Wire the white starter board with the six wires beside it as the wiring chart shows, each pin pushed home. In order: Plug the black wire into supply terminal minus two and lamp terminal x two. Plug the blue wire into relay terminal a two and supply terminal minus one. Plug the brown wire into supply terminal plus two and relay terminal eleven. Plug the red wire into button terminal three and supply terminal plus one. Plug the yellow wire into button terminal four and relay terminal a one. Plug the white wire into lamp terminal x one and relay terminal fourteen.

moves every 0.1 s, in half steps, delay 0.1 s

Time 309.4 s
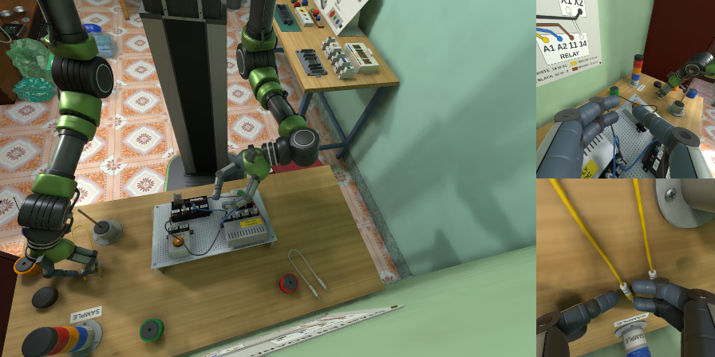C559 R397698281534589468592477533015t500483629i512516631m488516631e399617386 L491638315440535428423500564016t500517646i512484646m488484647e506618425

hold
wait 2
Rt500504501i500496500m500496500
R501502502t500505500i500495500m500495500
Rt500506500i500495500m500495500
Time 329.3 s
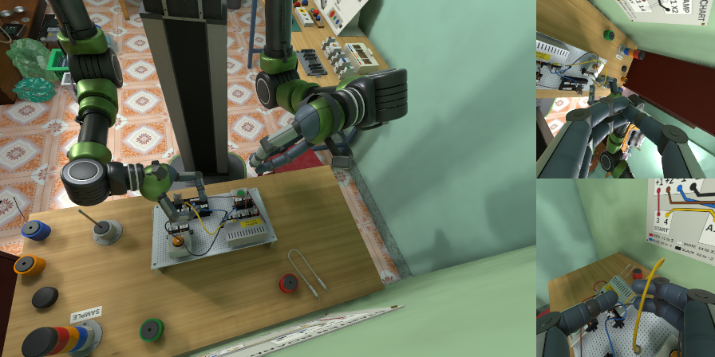C559 R480638311589534469467500406016t500483629i512516631m488516631e403618395 L508586310427563472451424458000t500505644i512495646m488496646e522615394

hold
hold
Rt500496504i500504504m500503504
Rt500481514i500518513m500518513
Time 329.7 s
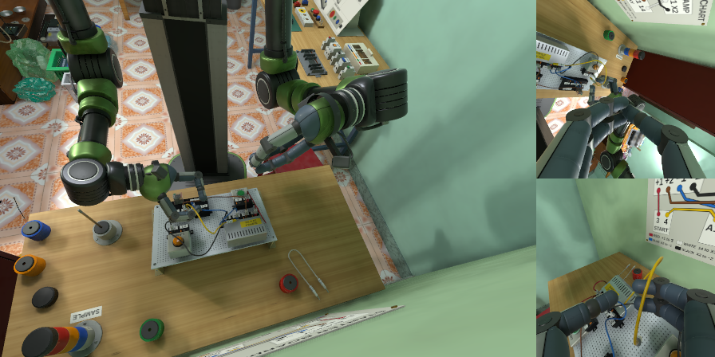C559 R480638311589534469467500406016t500483629i512516631m488516631e403618395 L508586310427563472451424458000t500505644i512495646m488496646e522615394

Rt500460518i500539518m500539518
Rt500453513i500546513m500546513
Rt500461503i500540503m500540503
Rt500478498i500523498m500523498
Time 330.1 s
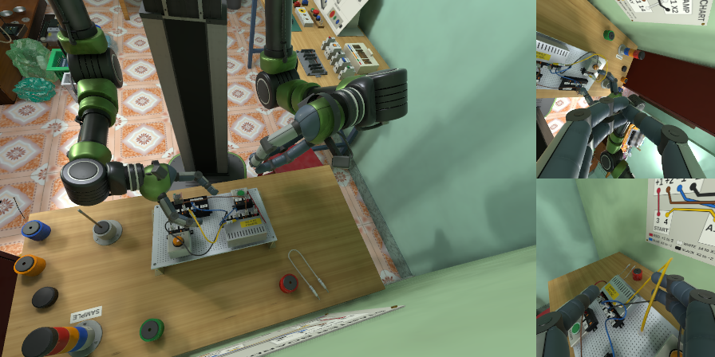C559 R480638311589534469467500406084t500448648i512550649m488550649e403618395 L508586310427563472451424458000t500505644i512495646m488496646e522615394

Rt500489498i500512498m500512498
Ri500505499m500505499
hold
hold
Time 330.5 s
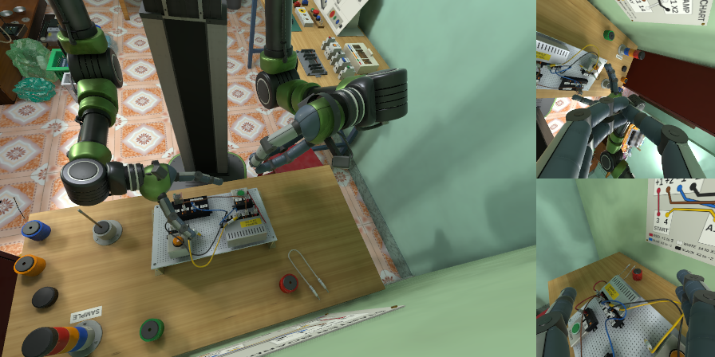C559 R480638311589534469467500406126t500425646i512574647m488574647e403618395 L508586310427563472451424458000t500505644i512495646m488496646e522615394

hold
hold
hold
hold
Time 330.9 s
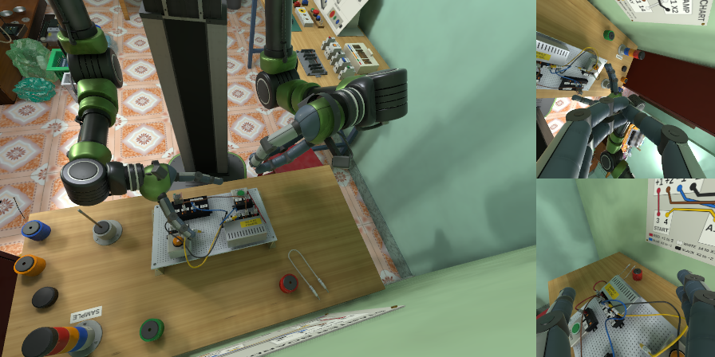C559 R480638311589534469467500406126t500425646i512574647m488574647e403618395 L508586310427563472451424458000t500505644i512495646m488496646e522615394

hold
hold
hold
hold
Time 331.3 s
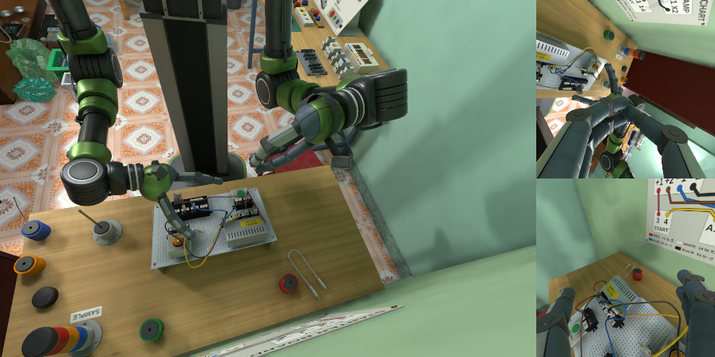C559 R480638311589534469467500406126t500425646i512574647m488574647e403618395 L508586310427563472451424458000t500505644i512495646m488496646e522615394

hold
hold
R491504512501502502500t500502500i500499500m500498500 L494508501500502496500
R485510525503502501500t500510500i500490500m500490500 L487520501497506490500t500501500i500499500m500499500
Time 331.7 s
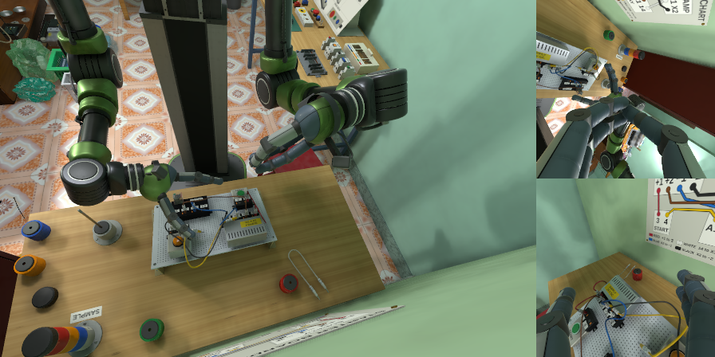C559 R480638311589534469467500406126t500425646i512574647m488574647e403618395 L508586310427563472451424458000t500505644i512495646m488496646e522615394

R469520550506504503500t500512500i500488500m500489500 L475540501494514482500t500506501i500494501m500494501
R458528571509506504500t500511499i500489499m500490499 L463558501490522476500t500511501i500490500m500489500
R447536591512508505500t500510499i500490499m500490499 L454572501489526469500t500511501m500489500
R441538601514510504500t500511500i500489500m500489500 L451580503487530466500i500494500
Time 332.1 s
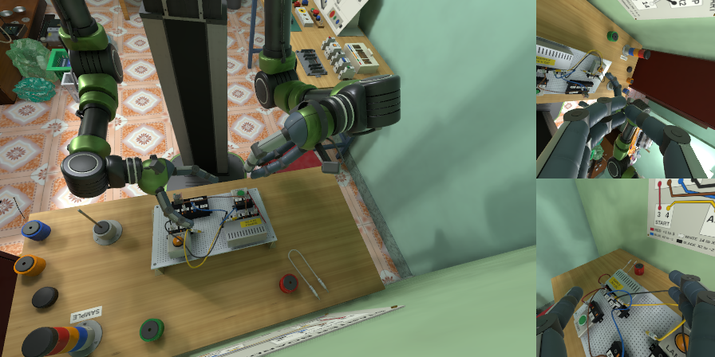C559 R476641317587537468465503406109t500436646i512562647m488563647e401619402 L505592310431567475443427463001t500510645i512491646m488492646e521616394

R441538601515510505500t500512500i500488500m500488500 L451582503488532463500
R447534596514510504500t500512500i500487500m500488500 L452582500488532463500
R456528579512508505500t500511500i500488500m500488500 L452582500488532463500
R466524564509506504500t500512500i500488500m500488500 L453584502486532464500
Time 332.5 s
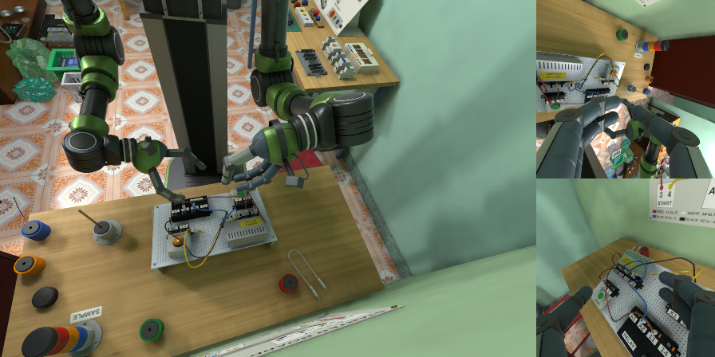C559 R467647333584541466459509409082t500450646i512549647m488549647e397617421 L497606310441579481424438479015t500517645i512485646m488484646e518616395

R476516546506504503500t500512500i500488500m500488500 L454584501486532464500
R484510532t500512500i500488500m500488500 L455584503487532466500
R490506519503502501500t500512500i500488500m500488500 L456582505487532466500
Rt500512500i500488500m500488500 L456580505487532466500
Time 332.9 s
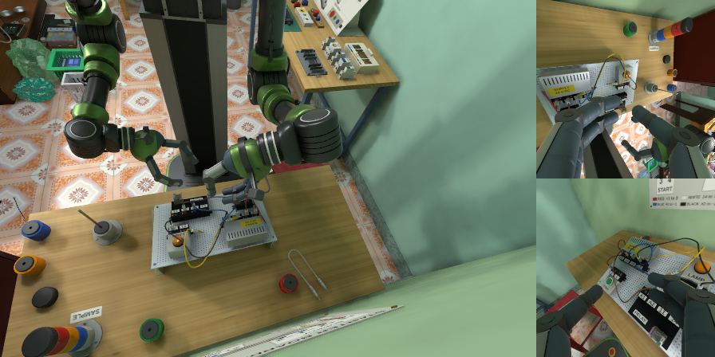C559 R462651342583544465456512411055t500463646i512535647m488536647e396615430 L490620310455588484411454499015t500517645i512485646m488484646e514617395

Rt500512500i500488500m500488500 L457580506487534466500
Rt500512500i500488500m500488500 L457580506487534466500
Rt500503499i500498499m500497499 L457580506487534466500
Rt500506498i500495499m500495499 L457580506487534466500
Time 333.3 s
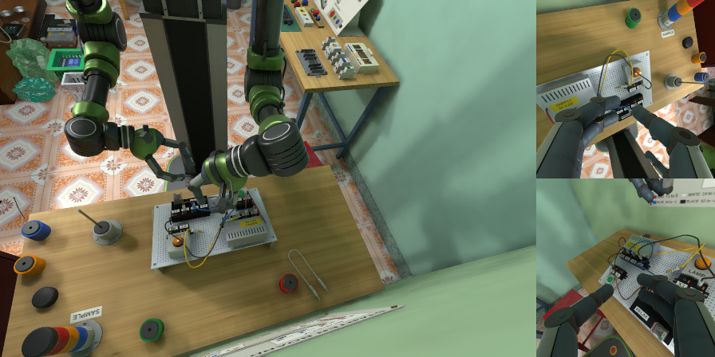C559 R462651343582545465456513411027t500478646i512521647m488522647e396615431 L483634311470594484406473519015t500517645i512485646m488484646e511617397

Rt500501500i500499500m500499500 L458580508487534466500
Rt500505500i500496500m500496500 L460580507487534466500
Rt500505499i500496499m500496499 L465578507488532468500
Rt500501500i500498500m500498500 L468576505490530471500
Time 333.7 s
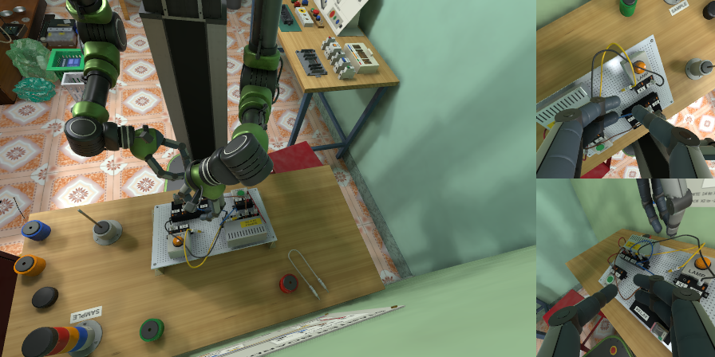C559 R462651343582545465456513411020t500482645i512518646m488518646e396615431 L477648311485597481408494539015t500517645i512485646m488484646e508617398

Rt500501500i500499500m500499500 L475574501491524477500
Rt500498501i500500501m500500501 L482570497493516483500
Rt500502500i500499500m500499500 L488558495495510491500
Rt500499500i500500501m500500501 L495542496
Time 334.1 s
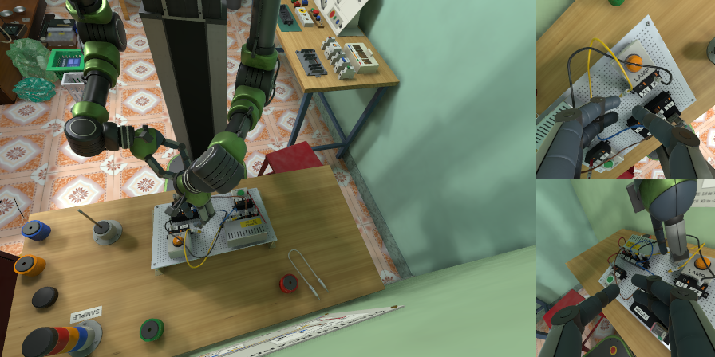C559 R462651343582545465456513411015t500484645i512516646m488516646e396615431 L472661311497597477415509552015t500517645i512485646m488484646e506617398

Rt500499500 L499522498499502498500
L500508500
hold
hold
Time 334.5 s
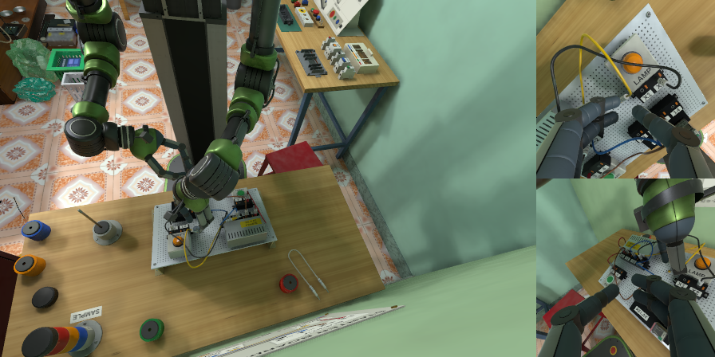C559 R462651343582545465456513411016t500483645i512516647m488516647e396615431 L472666311498597477416511554015t500517645i512485646m488484646e506617398

Rm500500499 L500504500
L499510498
L500518496500498500500
L501524495
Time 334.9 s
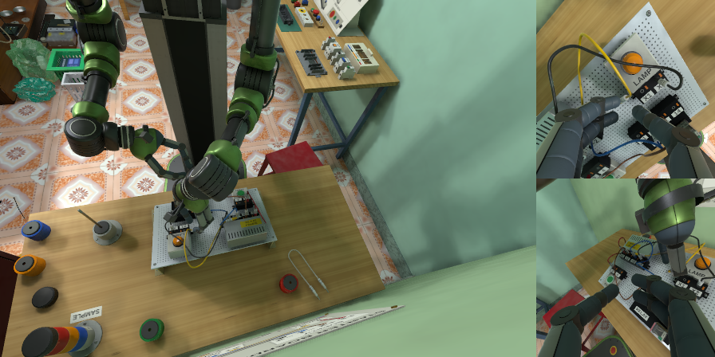C559 R462651343582545465456513411016t500483645i512516647m488516646e396615431 L472667310498597477416511554015t500517645i512485646m488484646e506617398

L503526494500496500500
L502522496
L502516496
L501510497
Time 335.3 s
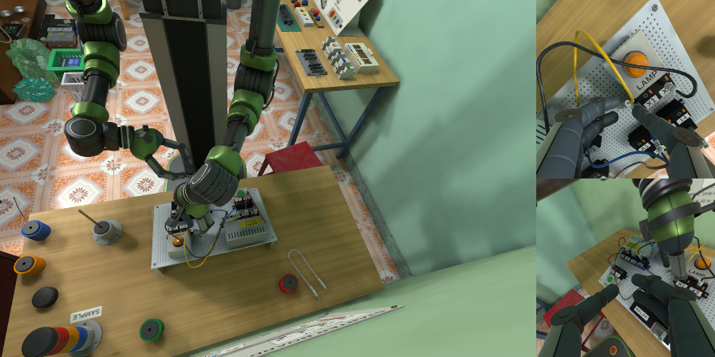C559 R462651343582545465456513411016t500483645i512516647m488516646e396615431 L472671309499597477415511552015t500517645i512485646m488484646e506617397

L500506500
hold
hold
Lt500496500i500503500m500503500
Lt500495500i500504500m500504500
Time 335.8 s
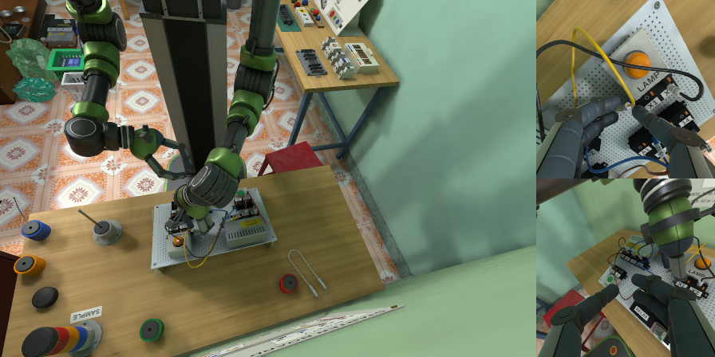C559 R462651343582545465456513411016t500483645i512516647m488516646e396615431 L472672309499597477415511552015t500517645i512485646m488484646e506617397

Lm500504500
Lt500495500i500504500m500504500
Lt500495500i500504500m500504500
Lt500495500i500504500m500504500
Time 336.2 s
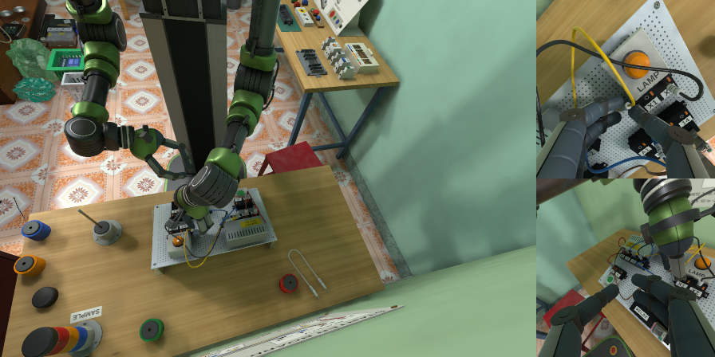C559 R462651343582545465456513411016t500483645i512516647m488516646e396615431 L472672309499597477415511552005t500511645i512489646m488488646e506617397

Lt500499500i500499500m500504500
Lt500496498i500503499m500502499
Lt500490494i500509496m500508496
Lt500483491i500514494m500512494
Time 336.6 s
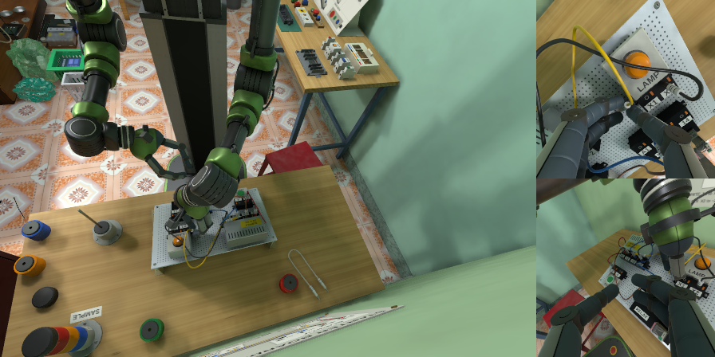C559 R462651343582545465456513411016t500483645i512516647m488516646e396615431 L472672309499597477415511552002t500509645i512489647m488491647e506617397

Lt500483491i500516492m500512494
Lt500487493
Lt500488494i500517492
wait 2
L501492502
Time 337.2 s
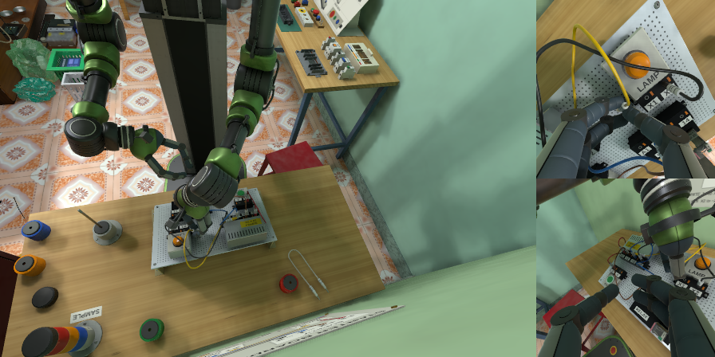C559 R462651343582545465456513411016t500483645i512516647m488516646e396615431 L472672309499597477415511552000t500505643i512489647m488497643e506617397

L503486501
L503474501
L503462498
L504448495500498500500
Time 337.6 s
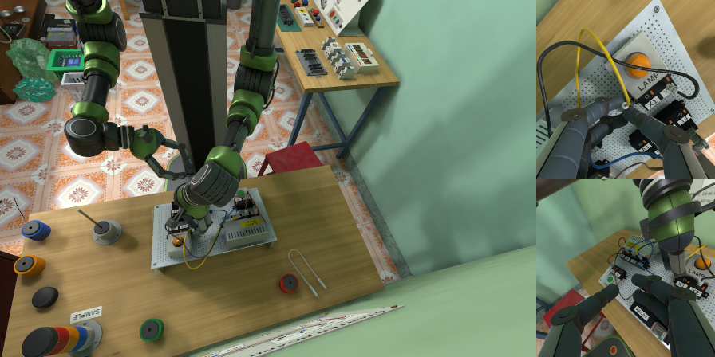C559 R462651343582545465456513411016t500483645i512516647m488516646e396615431 L472670309499597477415511552000t500505643i512489647m488497643e506617397

L507436492501498502500i500518491
L510426478503494505500
L511422463505490509500
L515424450505486513500t500489495
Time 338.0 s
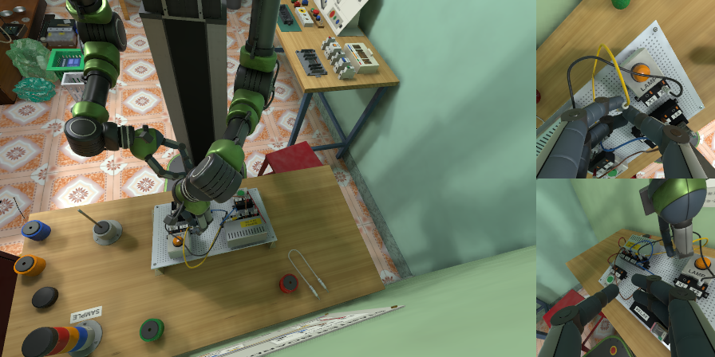C559 R462651343582545465456513411016t500483645i512516647m488516646e396615431 L473660306497597477414510550000t500505643i512490646m488497643e506616395

L515426443506484515500
L518428439506484515500
L518428436505484516500
L518430436505482516500
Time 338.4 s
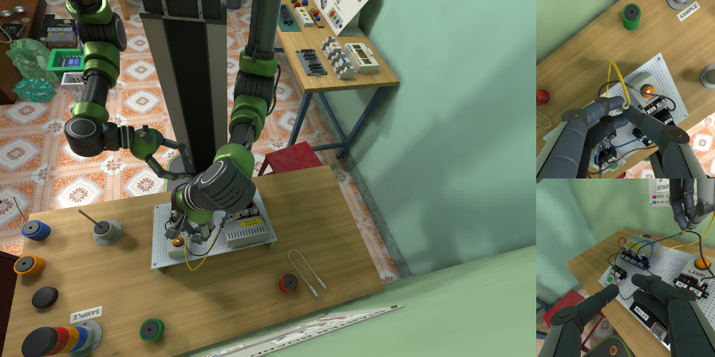C559 R462651343582545465456513411016t500483645i512516647m488516646e396615431 L475648297492598481410501543000t500505643i512490646m488498643e506614385

L518430436505482516500
L518430436505482516500
L518430436506484518500
L519430438506482518500
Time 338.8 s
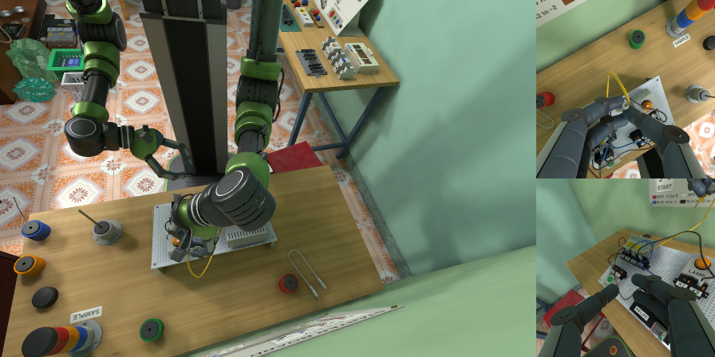C559 R462651343582545465456513411016t500483645i512516647m488516646e396615431 L478636286484597482406491533000t500505643i512490646m488498643e507609374

L521426441506482518500
L522422446506482518500
L519418454506484518500t500489495i500519491
L519416461507484517500
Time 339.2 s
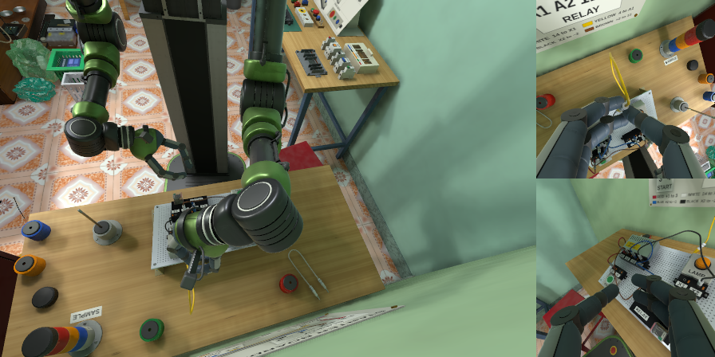C559 R462651343582545465456513411016t500483645i512516647m488516646e396615431 L481624276476596484405480523000t500505643i512490646m488498643e510603363

L517412469507484517500
L517410478507486517500
L518412487507486517500
L518420494506488515500
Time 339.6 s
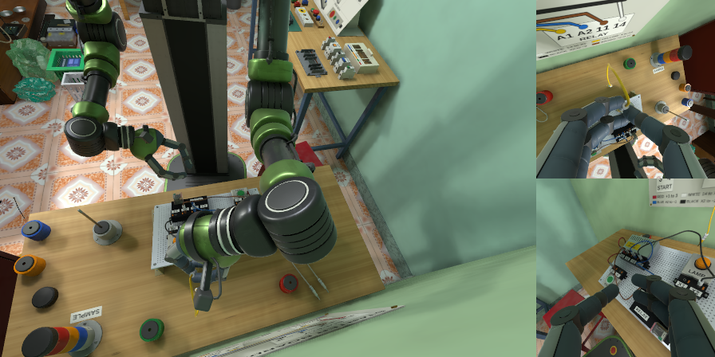C559 R462651343582545465456513411016t500483645i512516647m488516646e396615431 L484610270469594486405470514000t500505644i512490646m488498643e513597356

L519432501505490513500
L516444504503492510500
R499498503 L515454505502494508500
L510466506503494505500
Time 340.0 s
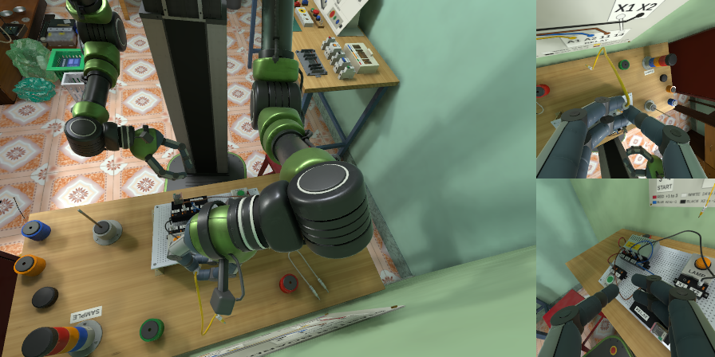C559 R462651343582545465456513411016t500483645i512516647m488516646e396615431 L487599270463592487407464507000t500505644i512490646m488498643e516594352

L507476505503496505500
Lt500489495i500520490
hold
hold
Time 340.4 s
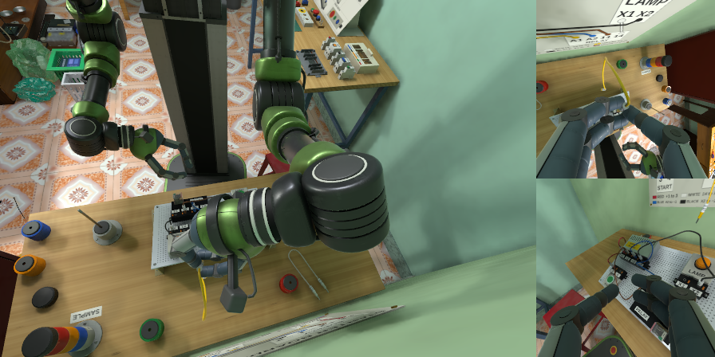C559 R462651343582545465456513411016t500483645i512516647m488516646e396615431 L488595270461591487408461505000t500505644i512490646m488498643e517593351

hold
hold
hold
hold
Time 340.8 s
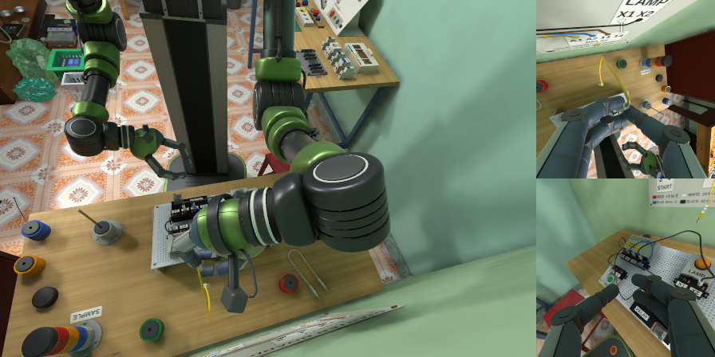C559 R462651343582545465456513411016t500483645i512516647m488516646e396615431 L488595270461591487408461505000t500505644i512490646m488498643e517593351

hold
hold
hold
hold
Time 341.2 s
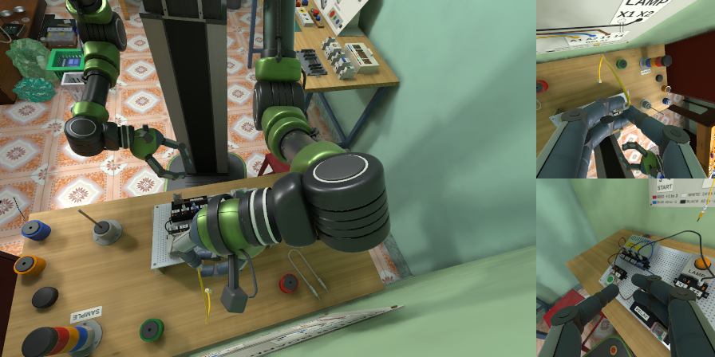C559 R462651343582545465456513411016t500483645i512516647m488516646e396615431 L488595270461591487408461505000t500505644i512490646m488498643e517593351

hold
hold
hold
hold
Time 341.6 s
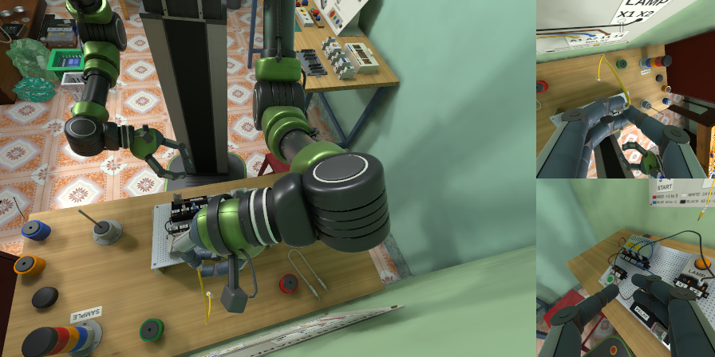C559 R462651343582545465456513411016t500483645i512516647m488516646e396615431 L488595270461591487408461505000t500505644i512490646m488498643e517593351

hold
Lt500490496i500520489
hold
hold
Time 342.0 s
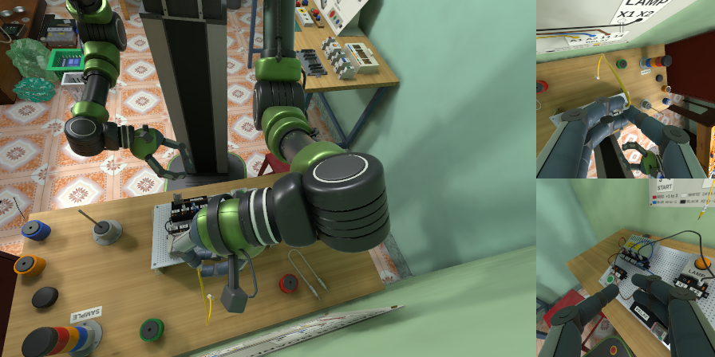C559 R462651343582545465456513411016t500483645i512516647m488516646e396615431 L488595270461591487408461505000t500506644i512491646m488498643e517593351

hold
hold
hold
hold
